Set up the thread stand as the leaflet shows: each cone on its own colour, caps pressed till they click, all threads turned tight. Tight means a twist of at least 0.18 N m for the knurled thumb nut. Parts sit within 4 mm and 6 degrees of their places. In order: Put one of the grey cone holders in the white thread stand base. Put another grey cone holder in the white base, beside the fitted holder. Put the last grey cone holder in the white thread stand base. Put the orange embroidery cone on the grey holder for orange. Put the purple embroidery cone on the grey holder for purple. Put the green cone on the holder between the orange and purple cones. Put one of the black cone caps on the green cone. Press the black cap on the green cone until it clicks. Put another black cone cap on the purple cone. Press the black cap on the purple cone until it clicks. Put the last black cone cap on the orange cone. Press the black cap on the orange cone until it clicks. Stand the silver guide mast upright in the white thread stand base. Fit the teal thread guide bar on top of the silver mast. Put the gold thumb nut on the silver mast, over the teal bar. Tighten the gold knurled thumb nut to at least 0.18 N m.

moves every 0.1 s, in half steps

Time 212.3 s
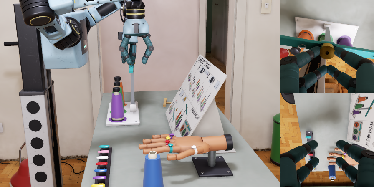C516 R498551536500600500600500503032t518476631i519524631m481524631r481476631e425506515 L487568622490599498516500401019t519517630i519482631m481495626r481505626e484500698

L498498504500520500500
L498498504499522498500
L498498504499524498500
L497498507499524498500
L499498506500524500500
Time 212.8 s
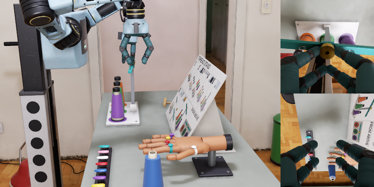C516 R498551536500600500600500503032t518476631i519524631m481524631r481476631e425506515 L487568622490599499503500400019t519517630i519482631m481495626r481505626e485501698

L499498506500524500500
L498498504500524500500
L498498504500522500500
L498498504500518500500
L498498504500514500500
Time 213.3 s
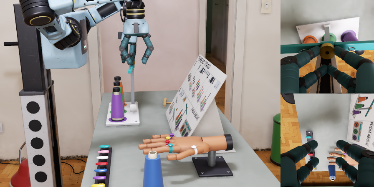C516 R498551536500600500600500503032t518476631i519524631m481524631r481476631e425506515 L487568623490599501489500401019t519517630i519482631m481495626r481505626e485502698

L498498504499510498500
L498498504499508498500
L498498504499508498500
L500498503500510500500
L500498503500510500500i501537478r500478486
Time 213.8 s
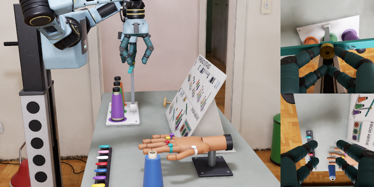C516 R498551536500600500600500503032t518476631i519524631m481524631r481476631e425506515 L487568623490599502483500401019t519517630i519482631m481495626r481505626e486502698

L500498503500510500500
hold
L498498504499508498500
L498498504499508498500
L498498504498510501500
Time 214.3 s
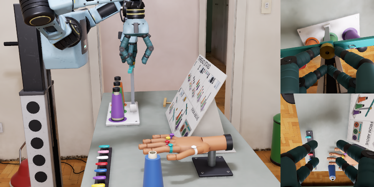C516 R498551536500600500600500503032t518476631i519524631m481524631r481476631e425506515 L487568623490600502478500402019t519517630i519482631m481495626r481505626e486502698

L498498504498510501500
L500498503500510500500
L500498503500510500500
L500498503500510500500
L498498504499510498500
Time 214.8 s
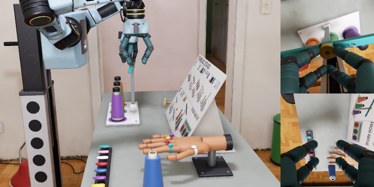C516 R498551536500600500600500503032t518476631i519524631m481524631r481476631e425506515 L487568623490599503473500404019t520517630i519482631m481495626r481505626e486503698

L498498504499510498500t499477490i501537478
L498498504499514498500i501537478
L500498503500518500500i501537478
L500498503500516500500i501537478e499498496
L500498503500514500500i502537478
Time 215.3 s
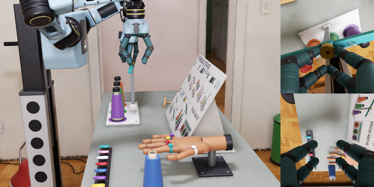C516 R498551536500600500600500503032t518476631i519524631m481524631r481476631e425506515 L487568624490599503465500406019t520518630i519482631m481495626r481505626e486503698

L498498504500512500500i502537478
L498498504500510500500i502537478
L500498503500510500500i502537478
L500498503499510498500i502537478
L500498503499510498500i502537478
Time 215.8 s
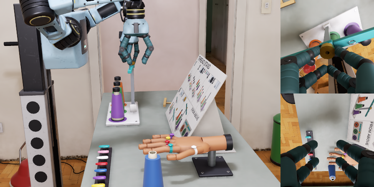C516 R498551536500600500600500503032t518476631i519524631m481524631r481476631e425506515 L487568624490599504460500408019t520518630i519482631m481495626r481505626e486503698

L498498504499510498500i502537478
L498500501500498500500i502537478
Li502537477
Li502537477
Li502537478
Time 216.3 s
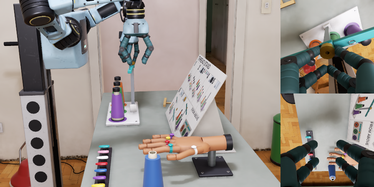C516 R498551536500600500600500503032t518476631i519524631m481524631r481476631e425506515 L487568624490599504460500408019t520518630i519482631m481495626r481505626e486503698

Li502537478
L498498501500496500500i502537478
L497498500500484500500i502537478
L496498498500472500500i503537477
L496498498500464500500i503537477
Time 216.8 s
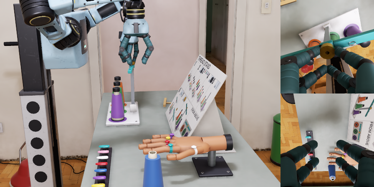C516 R498551536500600500600500503032t518476631i519524631m481524631r481476631e425506515 L487568624490599504467500406019t519518630i519482631m481495626r481505626e486503698

L496498498500464500500i503537477
L496498498500474500500i503537478
L497498500i503537478
Li503537478
Li503537478
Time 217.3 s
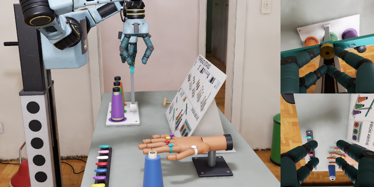C516 R498551536500600500600500503032t518476631i519524631m481524631r481476631e425506515 L487568623489599502482500402019t519518630i519482631m481495626r481505626e486502697

Li503537478
Li503537478
Lt500486495i502524489m500514492r500486492
Lt500497499i500504499m500502499r500498499
L497496502t500502500i500498500m500498500r500502500
Lt500504500i500496500m500497500r500504500
L497494502t500506500i500495500m500490501r500510501
Lt500506501i500495500m500488503r500513503
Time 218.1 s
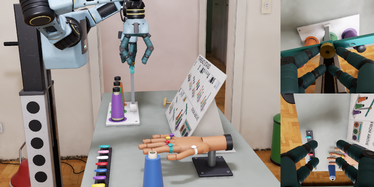C516 R498551536500600500600500503032t518476631i519524631m481524631r481476631e425506515 L487567623489599502482500402029t519523630i519477631m481488627r481512627e485502698

L498492501t500502500i500497500m500487503r500513503
L498484501i500499500m500491503r500510503
L495466504t500499500m500494502
L488436504m500496501
L473414507
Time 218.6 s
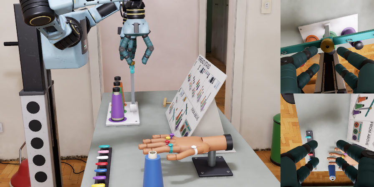C516 R499551536500600500600500503032t518476631i519524631m481524631r481476631e425506515 L486561623490599502482500402032t519524631i519475631m481477631r481523631e485500698

L448410510r500501500
L432422512r500501500e472458513
L432442512500500500500
L447462511
L467478509
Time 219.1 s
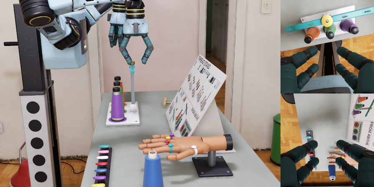C516 R498551536500600500600500503032t518476631i519524631m481524631r481476631e425506515 L476549625490600502482500402032t519524631i519475631m481476631r481524631e480493700

hold
L492496503
hold
hold
hold
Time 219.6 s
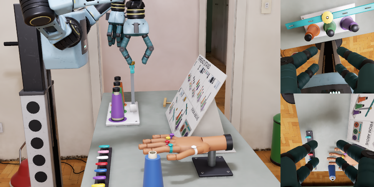C516 R498551536500600500600500503032t518476631i519524631m481524631r481476631e425506515 L475548625490599502482500402032t519524631i519475631m481476631r481524631e479493701

hold
hold
hold
hold
hold
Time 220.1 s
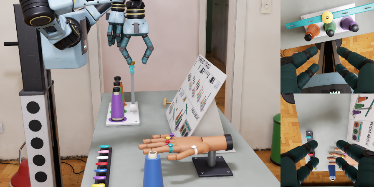C516 R498551536500600500600500503032t518476631i519524631m481524631r481476631e425506515 L475548625490599502482500402032t519524631i519475631m481476631r481524631e479493701

done
